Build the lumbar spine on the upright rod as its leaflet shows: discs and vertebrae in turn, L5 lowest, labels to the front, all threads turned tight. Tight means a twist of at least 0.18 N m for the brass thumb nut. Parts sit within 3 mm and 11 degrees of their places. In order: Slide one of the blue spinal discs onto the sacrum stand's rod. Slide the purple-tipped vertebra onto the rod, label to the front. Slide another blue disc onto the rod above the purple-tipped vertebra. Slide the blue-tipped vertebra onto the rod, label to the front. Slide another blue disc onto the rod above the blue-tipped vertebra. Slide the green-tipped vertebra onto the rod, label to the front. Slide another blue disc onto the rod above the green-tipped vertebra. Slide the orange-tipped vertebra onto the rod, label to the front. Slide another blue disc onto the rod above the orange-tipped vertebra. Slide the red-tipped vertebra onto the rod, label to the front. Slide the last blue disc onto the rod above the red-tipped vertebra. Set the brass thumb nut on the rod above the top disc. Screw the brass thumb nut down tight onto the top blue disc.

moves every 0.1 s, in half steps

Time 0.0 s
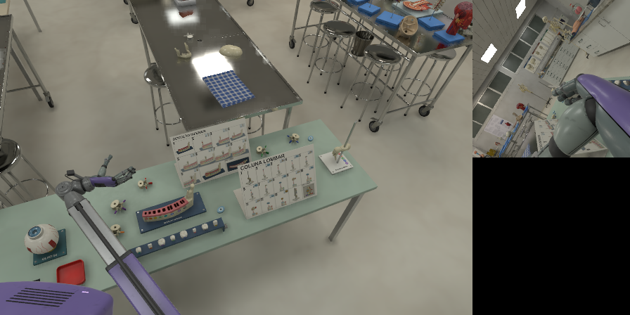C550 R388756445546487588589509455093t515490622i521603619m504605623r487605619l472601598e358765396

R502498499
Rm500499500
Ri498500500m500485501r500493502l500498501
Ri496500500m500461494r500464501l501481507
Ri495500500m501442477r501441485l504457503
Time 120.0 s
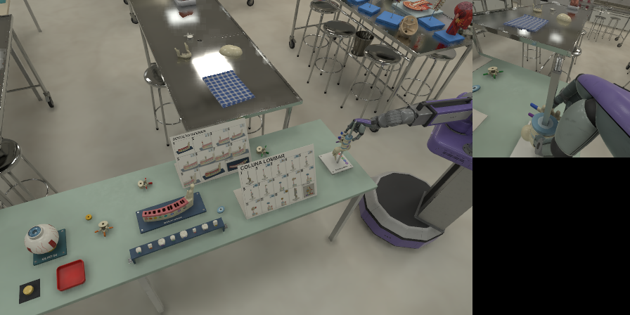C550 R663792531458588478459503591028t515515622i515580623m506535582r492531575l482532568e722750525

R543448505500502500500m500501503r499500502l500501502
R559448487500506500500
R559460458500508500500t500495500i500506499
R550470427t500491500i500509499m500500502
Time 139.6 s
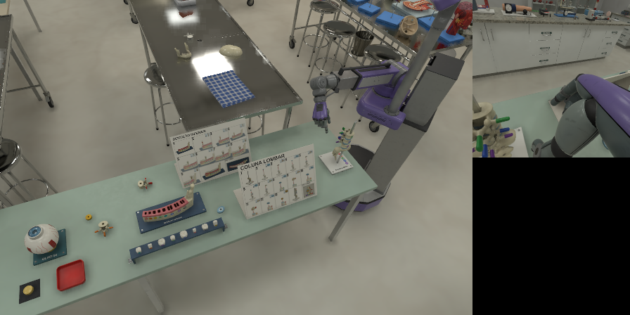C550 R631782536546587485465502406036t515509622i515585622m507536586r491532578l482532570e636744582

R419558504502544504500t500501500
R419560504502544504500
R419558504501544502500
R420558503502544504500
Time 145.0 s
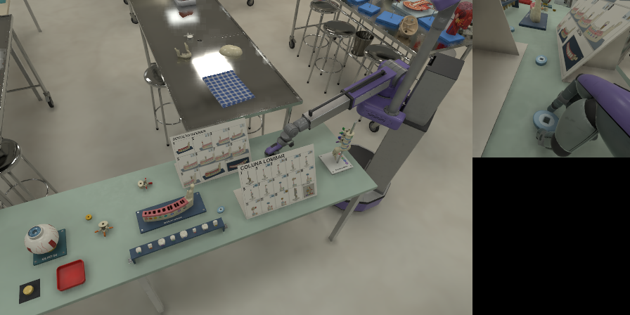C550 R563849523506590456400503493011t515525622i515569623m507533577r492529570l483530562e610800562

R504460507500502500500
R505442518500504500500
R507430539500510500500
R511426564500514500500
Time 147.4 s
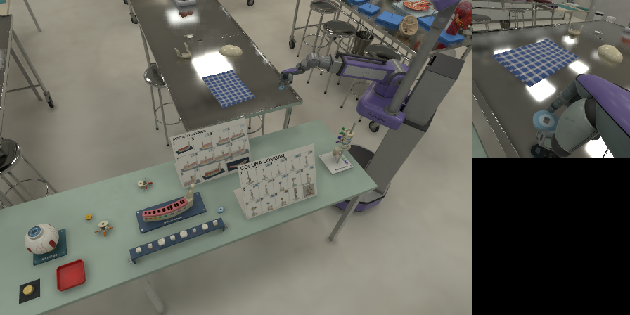C550 R581787631472589464424503565010t514525622i516568623m507533573r492529566l483531559e643748632

R517462620502516499500
R516462618502516499500
R518462617502518499500
R517460620500518500500
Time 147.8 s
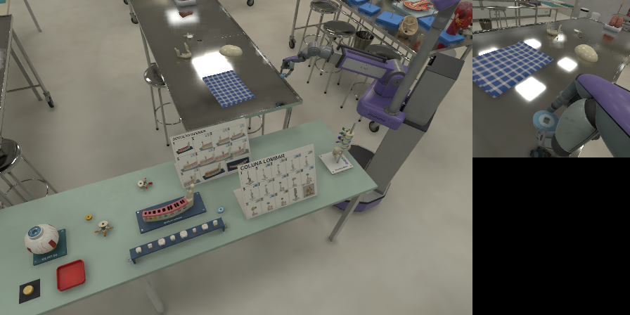C550 R584780654470590468432503573010t514525622i516568623m507533573r492529566l483531559e645742647

R517460620500516500500
R518460617500516500500
R518462617503516501500
R518462617503518501500t502511498i500493499r500500498
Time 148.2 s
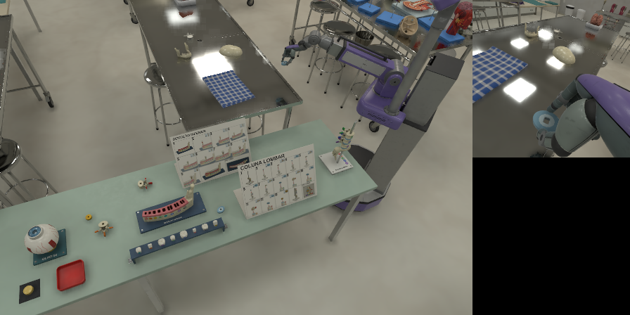C550 R587772676466590471439503580010t514525622i516568623m507533573r492529566l483531559e647736662

R519460619503516501500
R519460619500516500500
R518460617500516500500
R517460620500518500500
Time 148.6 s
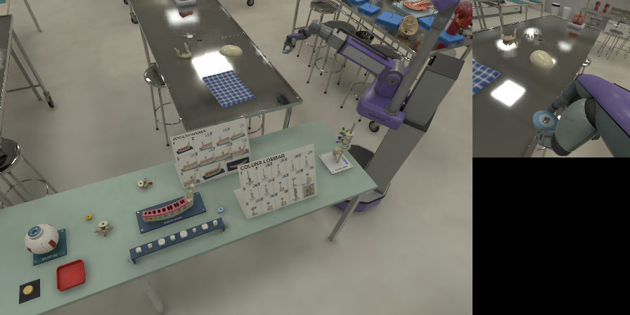C550 R590765698463589474448503585010t515525622i515568623m507533573r492529566l483531559e648730678

R518462617502518499500t501510497
R518462617502518499500
R518462612501516502500
R517464606501514502500
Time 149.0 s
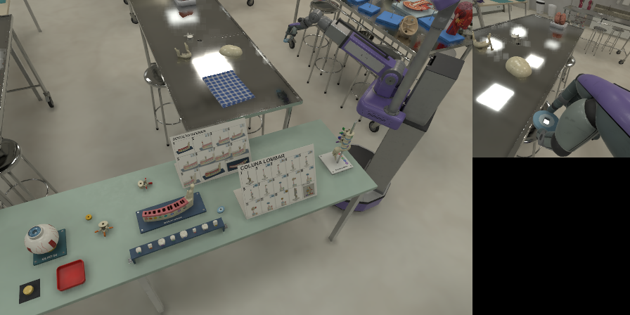C550 R594758720461589478458503591010t515525622i515568623m507533573r492529566l483531559e648723693

R513472581501512502500
R511480555502510499500
R507490526m500500501r500500499l501500501
Rt501507498i501496499m500500502r499500500l501500502
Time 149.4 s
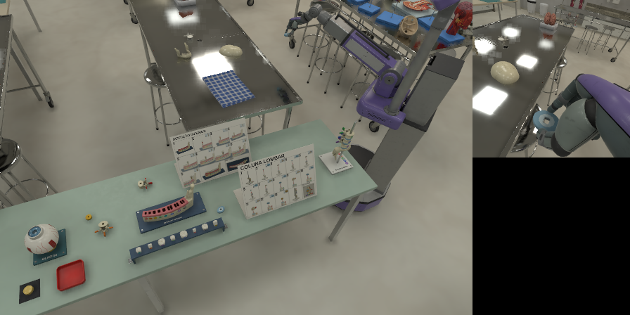C550 R595755730460590481462503593010t515525622i515568623m507533573r492529566l483531559e648720702

Rt500507498m500500503r500500502l501500503
Ri501494499m500500503l501500504
Rm500500503r500500502
hold
hold
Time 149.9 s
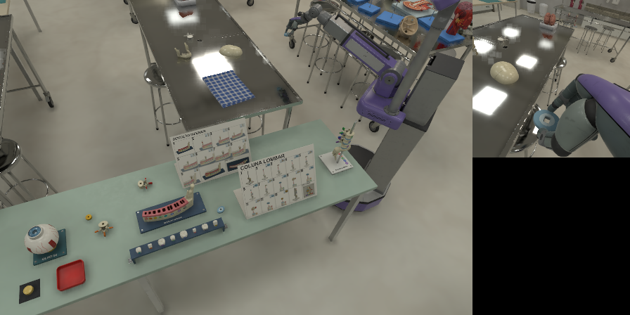C550 R595755730460590481462503593010t515526622i515570623m507533577r492529569l483530562e648720702

R504498498
hold
hold
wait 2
B498502500
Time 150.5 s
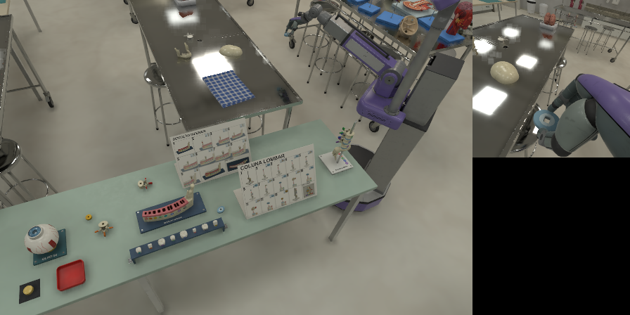C550 R595755730460590481462503593010t515526622i515570623m507533577r492529570l483530562e648720702

B493504500
B488508500
B483511499
B478515499
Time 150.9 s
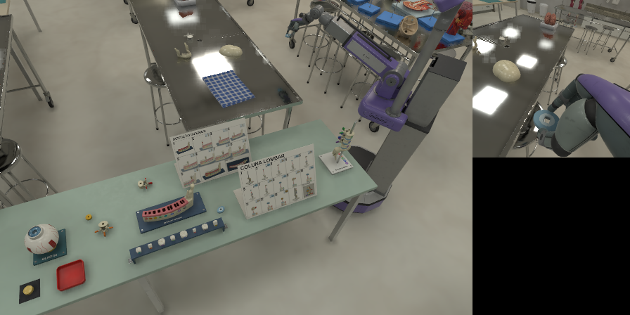C550 R597755725460590481462503593010t515526622i515570623m507533577r492529570l483530562e650720697

B472518499
B467521499
B463523499
B459526499
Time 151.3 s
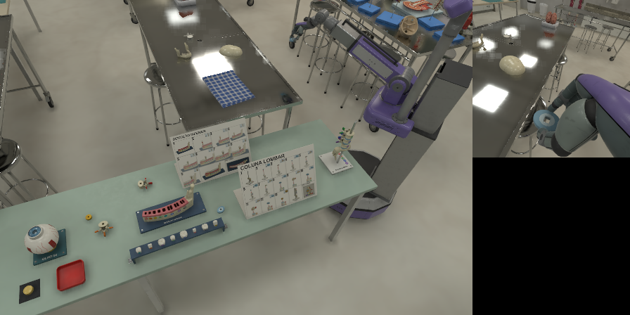C550 R603755711460590481463503593010t515526622i515570623m507533577r492529570l483530562e656720683

B455529499
B452532499
B448534499
B445536498
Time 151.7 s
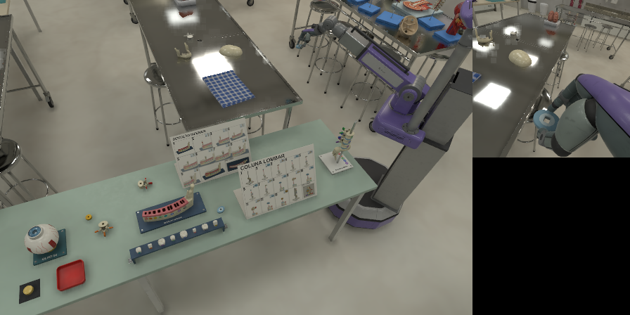C550 R611755690460590481463503593010t515526622i515570623m507533577r492529570l483530562e665720661

B442537498
B439539498
B439540499
B438541499
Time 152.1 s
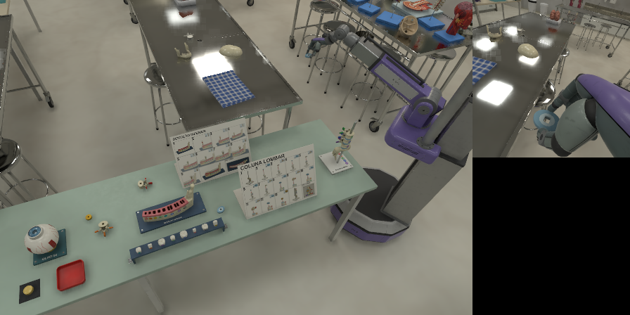C550 R622755663460590482464503593010t515526622i515570623m507533577r492529570l483530562e675720634

B436542498
B435542498
B434543498
B435542498
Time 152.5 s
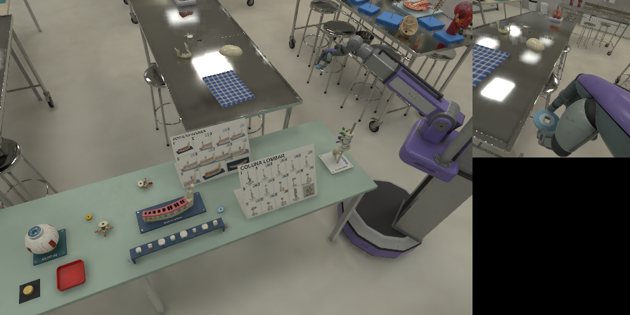C550 R634755633460590482464503593010t515526622i515570623m507533577r492529570l483530562e687720604

B436541498
B436541499
B439540499
B440540498
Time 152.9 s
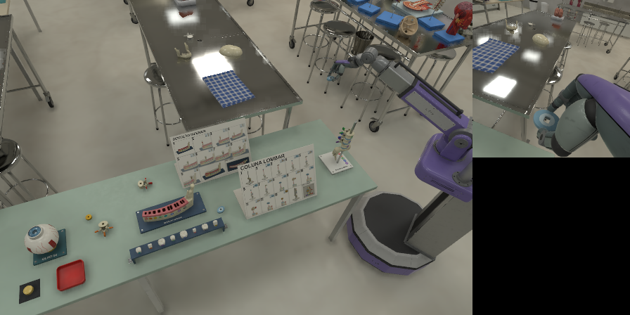C550 R645755605460590482464503593010t515526622i515570623m507533577r492529570l483530562e698720575

B443537498
B445536498
B448534499
B452531499
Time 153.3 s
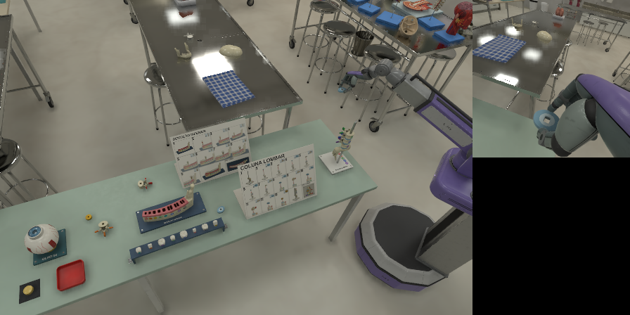C550 R654755582460590482465503594010t515526622i515570623m507533577r492529570l483530562e707720550

B455529499
B459527499
B463524499
B468520499
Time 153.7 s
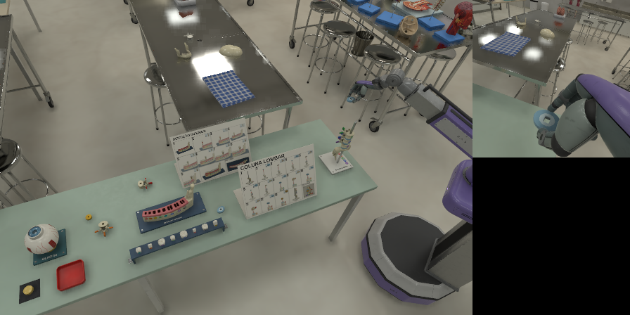C550 R662755560460590483465502594010t515526622i515570623m507533577r492529570l483530562e714720531

B472518499
B477515499
B483512500
B488508500
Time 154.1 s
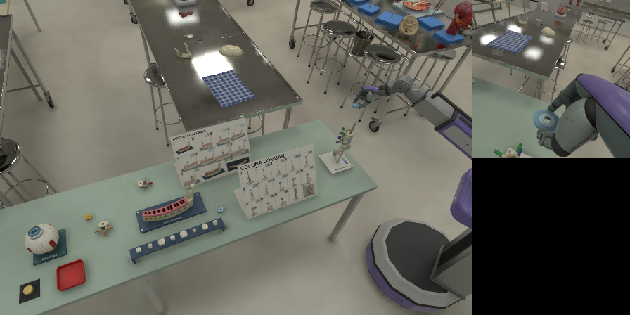C550 R666755549459590483465502594010t515526622i515570623m507533577r492529570l483530562e718720520

B493504500
hold
hold
hold
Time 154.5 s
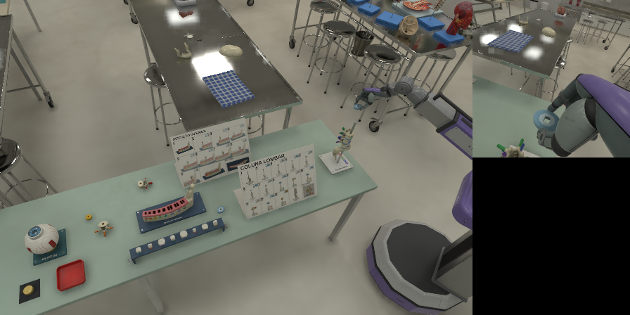C550 R667755548459590483465503594010t515526622i515570623m507533577r492529570l483530562e719720518

hold
hold
R513498495500498500500
R524498490
R533498485500496500500
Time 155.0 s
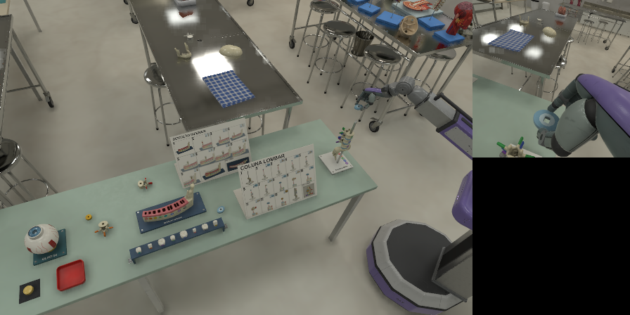C550 R668755547460590482465503593010t515526622i515570623m507533577r492529570l483530562e721720517

R531498486499496503500
R520498492
R510498497500498500500
hold
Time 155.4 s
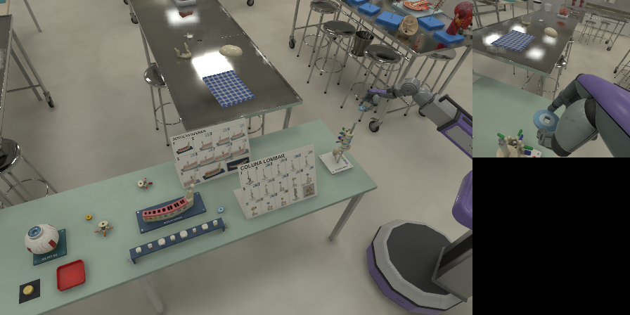C550 R672755545459589481463502593010t515526622i515570623m507533577r492529570l483530562e725720516

hold
R498500492
R491500482498498501500
R482502465496496502500
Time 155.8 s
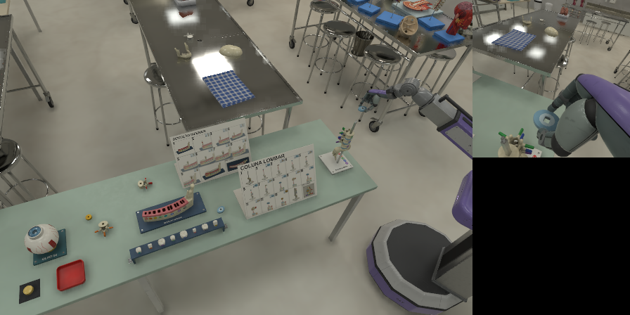C550 R671755544460590481462503593010t515526622i515570623m507533577r492529570l483530562e724720515

R473504453496494502500
R469508444496492502500
R467510445496492502500
R475512457496494502500
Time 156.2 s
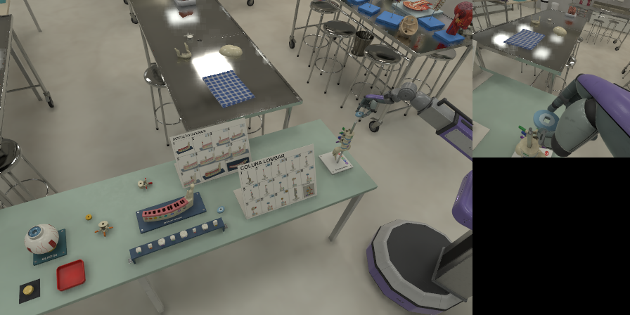C550 R665757534460589477458504591010t515526622i515570623m507533577r492529570l483530562e720722509

R483514471496496502500
R493512486
R499508494
hold
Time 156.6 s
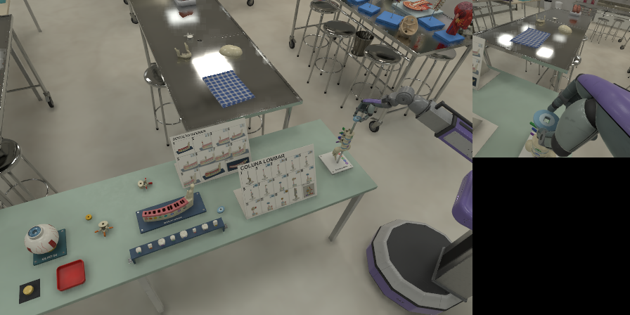C550 R663759530460588475457505590010t515526622i515570623m507533577r492529570l483530562e718724507

R503500501
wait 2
R503502501
R503504501
R503510501
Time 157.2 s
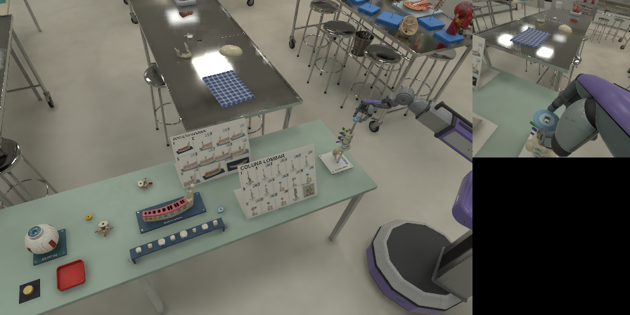C550 R663760530460588475457505590010t515526622i515570623m507533577r492529570l483530562e718725507

R503514501
R503518501
R503522501
R503532501
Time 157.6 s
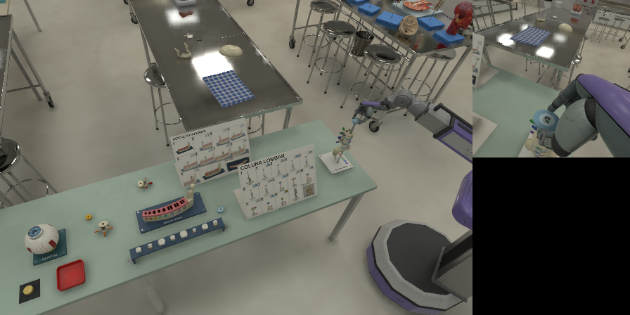C550 R663764530460588475456505590010t515526622i515570623m507533577r492529570l483530562e719728507

R503544501
R503560501
R503572501
R503572501
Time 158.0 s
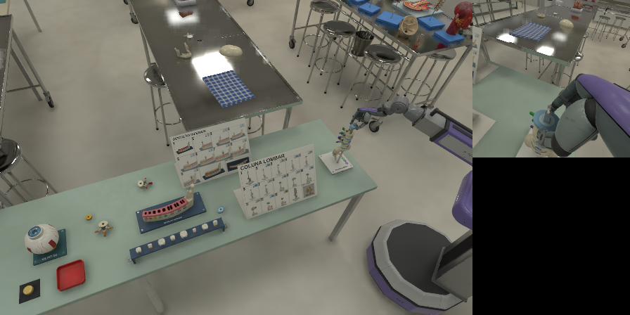C550 R663775530460588475456505590010t515525622i515569623m507533577r492529570l483530562e719737506

R503562501
R504540500
R502522499t500505499i500495500l500501501
R502508499t500502500i500498500l500500501
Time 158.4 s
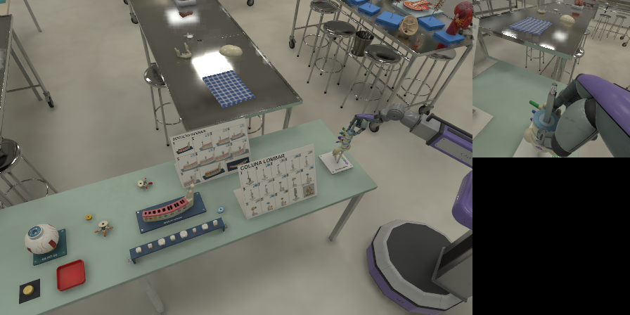C550 R663783530460588475456505590010t515525622i515569623m507533577r492529570l483530562e719744506

R503504501t500499500i500501500r500500499l501500500
Rr501500500l501500500
Rt500499500i500501500r501500500
Rt500499500i500501500r499500500
Rt500497500i500503500r499500500
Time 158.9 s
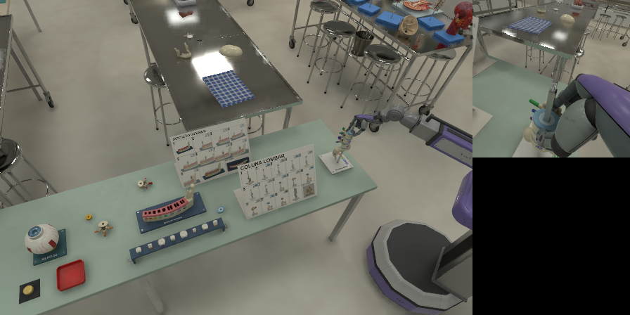C550 R663785530460588475457505590013t515524622i515571623m507533578r493530570l483531562e720745506

Rt500496500i500504500
Rt500496500m500500502r500500501l500500502
Rm500501503r500501503l499501505
Ri500502500m499503505r499500504l499501506
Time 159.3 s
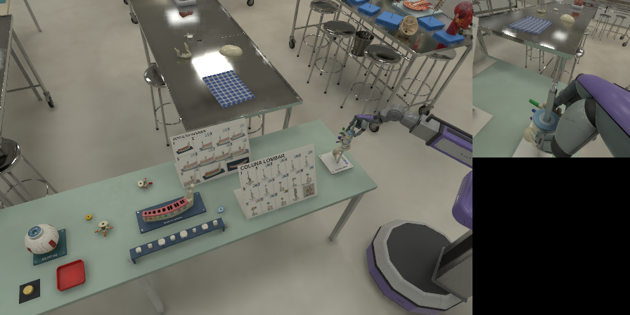C550 R663785530460588475457505590019t515520622i515575623m507533579r492530572l483531564e719745506

Rm499503505r499500504l500501505
Rm500501503r499501503l500501504
Rm500501503r500501503
Rm500501502r500501502l500501502
Rm500501503l501501502
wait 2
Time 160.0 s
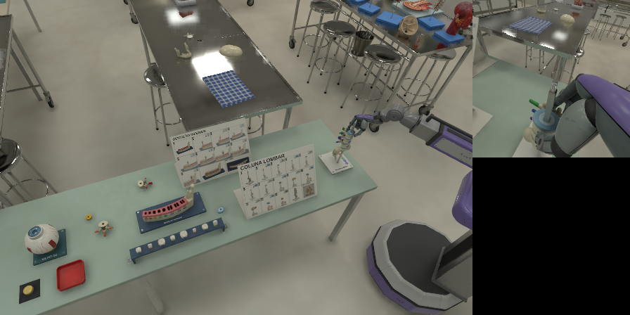C550 R663785530460588475457505590022t515519622i515576623m507536587r491531578l482532570e719745506

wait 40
R503488501
R506476503
R519458510
R529448521500498500500t501501500i500498500
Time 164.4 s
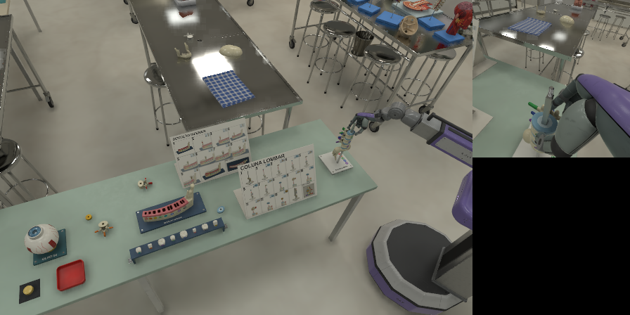C550 R664781531460588475457505590022t515519622i515576623m507536587r491531578l482532570e720742507

R529446543500492500500t501498500i500502500
R519454567500488500500t500494500i500506500
R492464585503482501500t500491500i500510499
R464476586503478501500t500489500i500511499
